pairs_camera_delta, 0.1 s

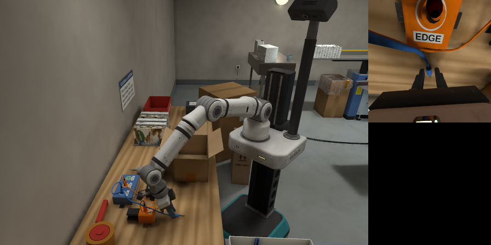R -47 390 1076, 37 82 44, -14 -42 90, 26. Base. Camera 841, -1 -90 -43

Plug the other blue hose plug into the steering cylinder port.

position x=+0 y=+0 z=+0 rotation rx=+0.0 ry=+0.0 rz=+0.1 grip=-26 | base forward=+0 left=+0 turn_left=+0.0
